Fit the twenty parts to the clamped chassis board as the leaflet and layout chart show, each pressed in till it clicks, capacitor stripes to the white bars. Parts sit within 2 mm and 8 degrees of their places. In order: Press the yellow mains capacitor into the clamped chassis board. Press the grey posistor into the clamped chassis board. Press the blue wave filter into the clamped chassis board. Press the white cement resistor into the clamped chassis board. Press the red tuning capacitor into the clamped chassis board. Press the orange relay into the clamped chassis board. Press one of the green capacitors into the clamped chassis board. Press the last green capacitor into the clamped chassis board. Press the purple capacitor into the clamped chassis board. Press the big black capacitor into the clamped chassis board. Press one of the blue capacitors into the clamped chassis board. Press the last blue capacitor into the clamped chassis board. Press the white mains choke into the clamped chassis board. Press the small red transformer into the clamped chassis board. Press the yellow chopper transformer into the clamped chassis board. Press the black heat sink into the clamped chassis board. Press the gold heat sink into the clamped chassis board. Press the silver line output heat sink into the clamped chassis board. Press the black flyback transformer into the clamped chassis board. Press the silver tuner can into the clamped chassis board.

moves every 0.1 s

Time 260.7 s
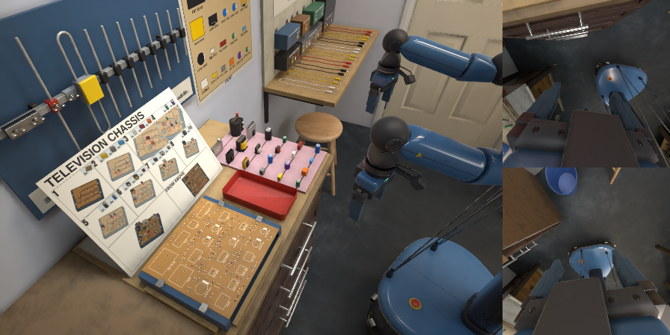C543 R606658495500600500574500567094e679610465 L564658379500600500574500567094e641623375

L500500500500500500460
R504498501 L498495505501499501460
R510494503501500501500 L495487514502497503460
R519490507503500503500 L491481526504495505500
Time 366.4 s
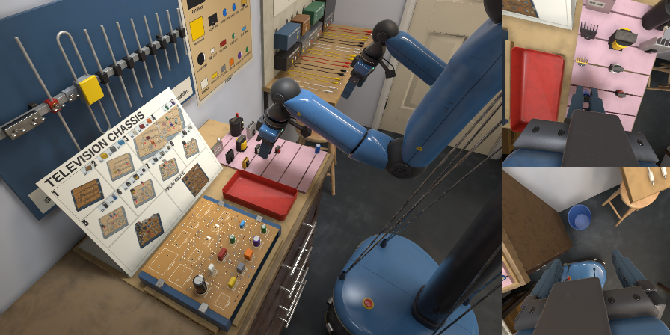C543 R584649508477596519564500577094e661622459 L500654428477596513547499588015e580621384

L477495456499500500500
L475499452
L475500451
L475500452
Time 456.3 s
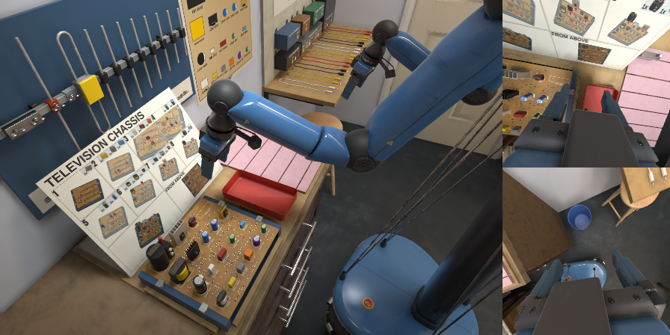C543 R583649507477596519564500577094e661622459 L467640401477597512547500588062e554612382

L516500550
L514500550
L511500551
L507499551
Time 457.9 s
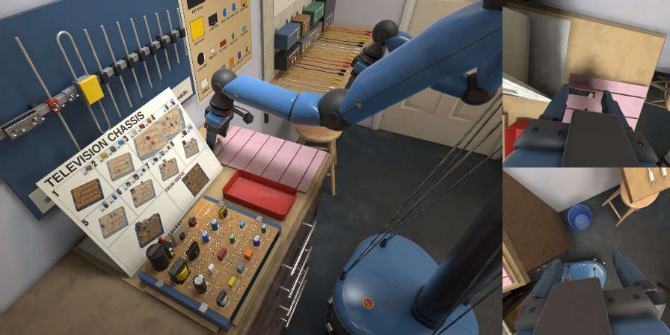C543 R584649507477596519564500577094e661622459 L462659452477597512547500588062e544600405

L500500499
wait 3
L499500497
L497501494
L498503495
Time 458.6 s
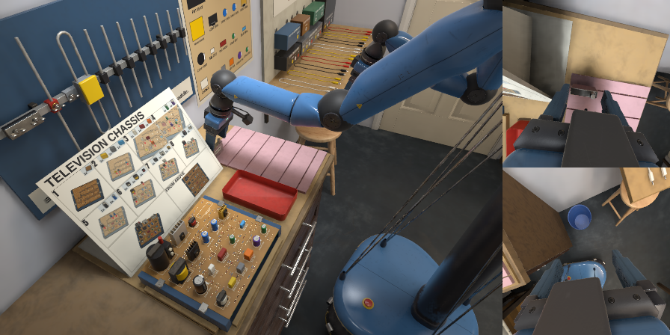C543 R584649507477596519564500577094e661622459 L461659451477597512547500588062e544600404

L499506498
L500510500
L500512501
L500511500
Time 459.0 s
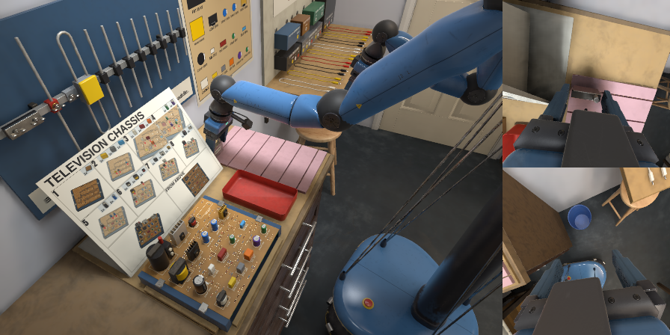C543 R583649507477596519564500577094e661622459 L461663451477597512547500588062e543600404

L500508500
hold
hold
hold
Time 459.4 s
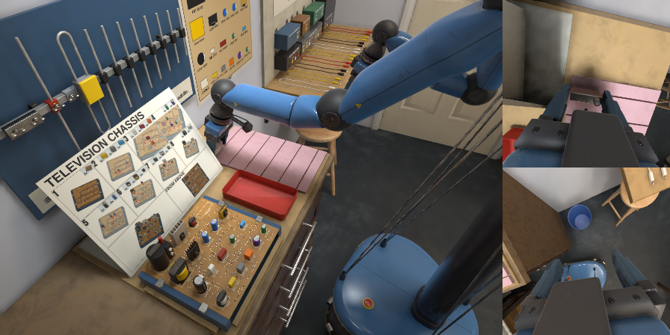C543 R583649507477596519564500577094e661622459 L461665451477597512547500588062e543600404

L500500500500500500460
L500500500500500500460
L500500500500500500460
hold
L501500500500500500460
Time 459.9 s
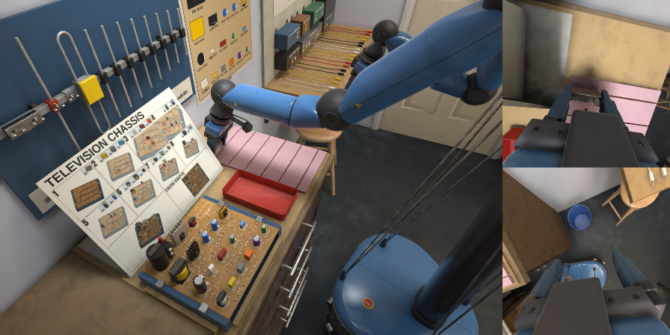C543 R583649507477596519564500577094e661622459 L461665451477597512547500588053e543600404

L501500500500500500490
L500496500500500500490
L500489500500500500490
L500480500
L500471499
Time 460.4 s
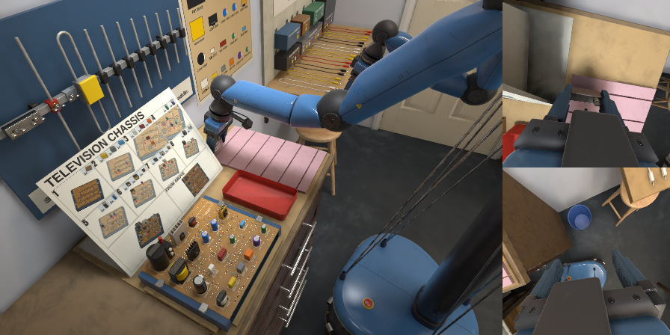C543 R583649507477596519564500577094e661623459 L461662451477597512547500588053e544600404

L504466498
L509467497
L517473494
L525480489
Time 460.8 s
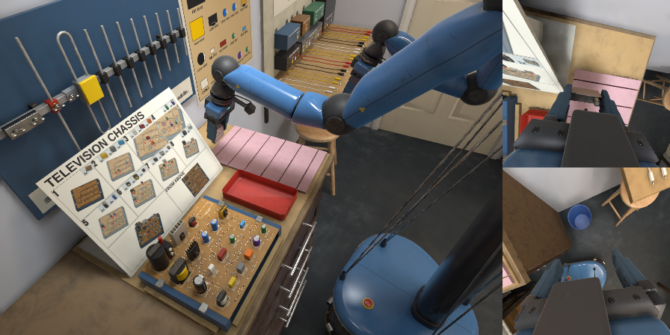C543 R583649507477596519564500577094e661622459 L463648450477596513547500588053e547603403

L530488480
L531495469
L525500460
L515501455
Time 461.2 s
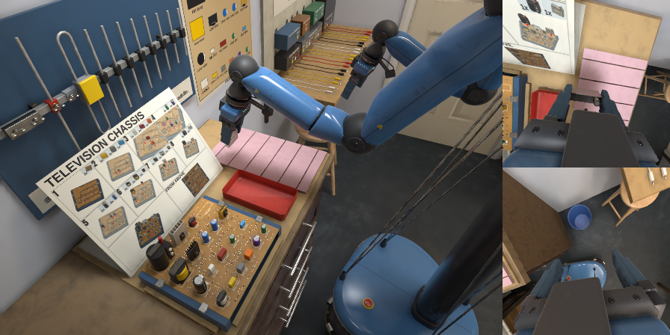C543 R584649508477596519564500577094e661622459 L476644436477596513547500588053e557612394

L504501453
L495501452
L489501452
L485500454
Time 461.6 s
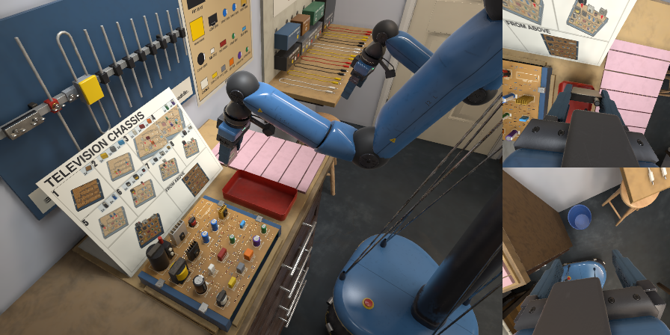C543 R583649507477596519564500577094e661622459 L475644416477597513547499588053e560614386

L483502455
L480505456
L479510458
L479514462
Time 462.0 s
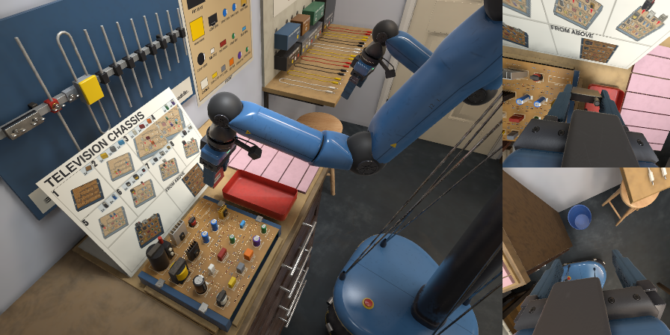C543 R584649507477596519564500577094e661622459 L466646397478597513547499588053e555613380

L482516469
L486517476
L490514484
L495510490
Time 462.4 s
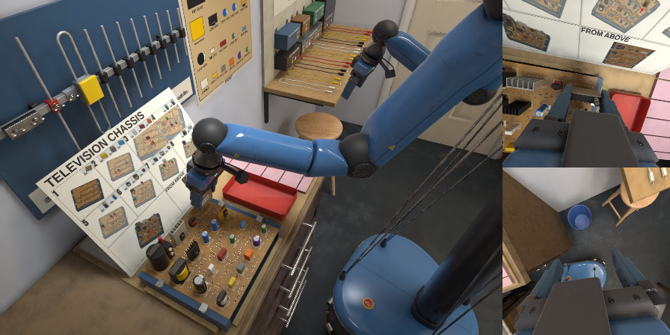C543 R583649507477596519564500577094e661622459 L458654386478597513547499588053e550611376

L498505495
hold
L500500500
hold
hold
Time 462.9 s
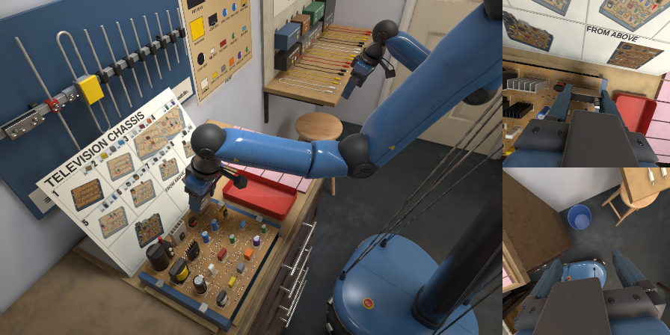C543 R583649507477596519564500577094e661622459 L458655385477597512547500588053e550611376

L500500500
L500502500
L500503500
L500504500
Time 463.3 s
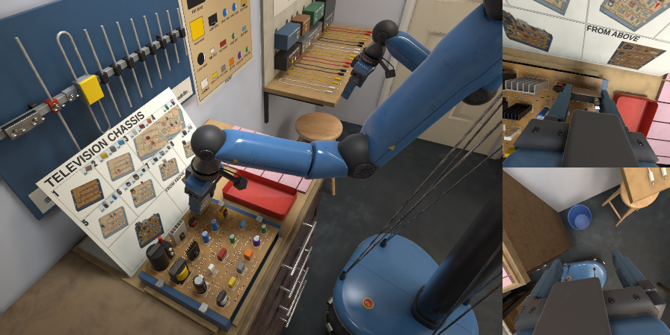C543 R583649507477596519564500577094e661622459 L458656385477597512547500588053e550611376

L500506500
L501507500
L501510500
L501515500
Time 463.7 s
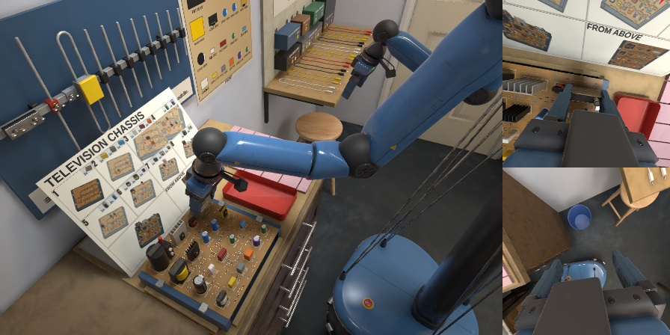C543 R584649507477595519564500577094e661622459 L458658385476596513547500588053e550611376

hold
hold
L500506500
L501499500
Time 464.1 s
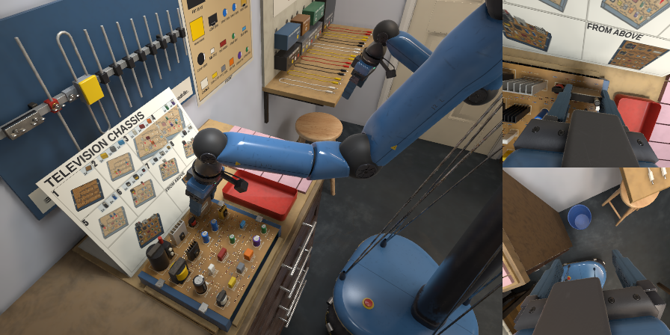C543 R584649507477596519564500577094e661622459 L458658385476596513547500588053e551611376

L501497500
hold
hold
L500497500500500499510
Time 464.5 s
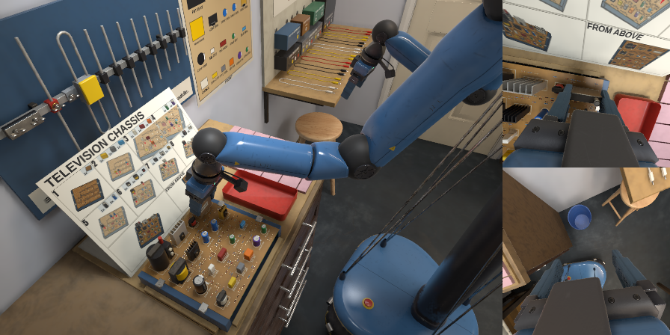C543 R583649507477596519564500577094e661623459 L458658385477596512547500588053e551611376

L500497500500500499508
hold
hold
hold
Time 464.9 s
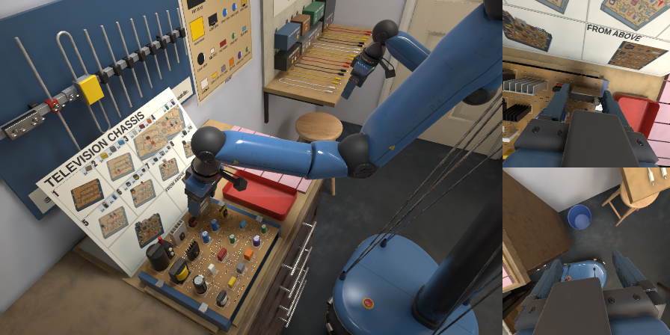C543 R583649507477596519564500577094e661622459 L458657385477597512547500588062e550611376

L501496500500500500500
L501490500
L501484500
L501479500
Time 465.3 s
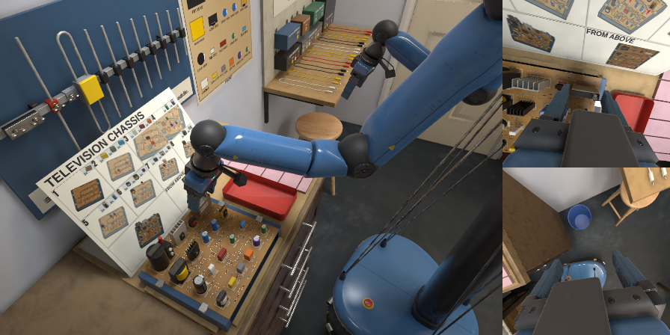C543 R583649507477596519564500577094e661622459 L458652385477597512547500588061e550610376

L507477500
L514476500
L525478500
L535480500
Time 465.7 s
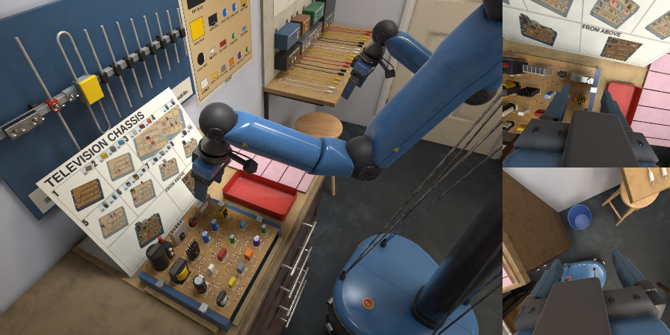C543 R583649507477596519564500577094e661622459 L466642384477596512547500588061e553612376

L544485500
L549490500
L549495500
L544499500
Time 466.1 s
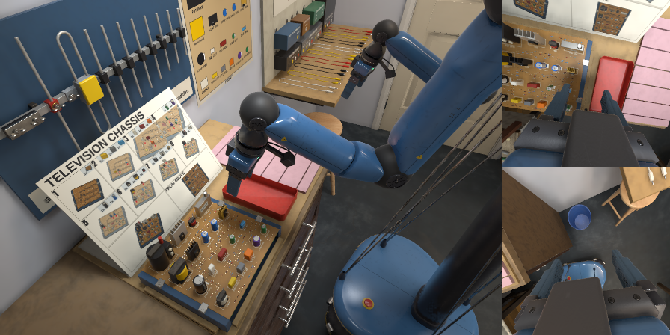C543 R584649507477596519564500577094e661622459 L486638384476596512547500588061e568618375

L536501500
L526501500
L517501500
L510501500
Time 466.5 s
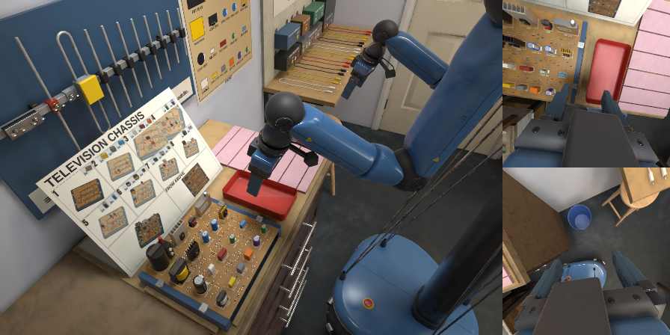C543 R584649507477596519564500577094e661622459 L497638383477596512547500588061e579621375

hold
L501500500
hold
hold
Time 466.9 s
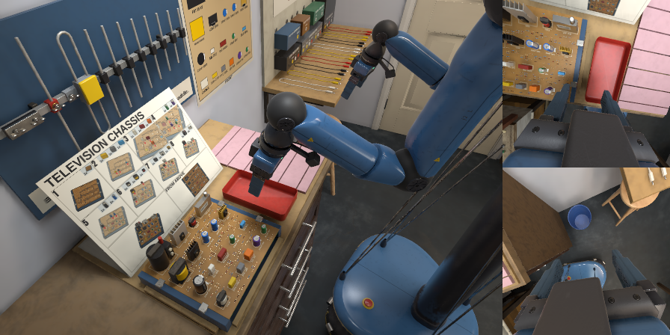C543 R583649507477596519564500577094e661622459 L497638383477597512547500588061e580621375

hold
hold
hold
hold
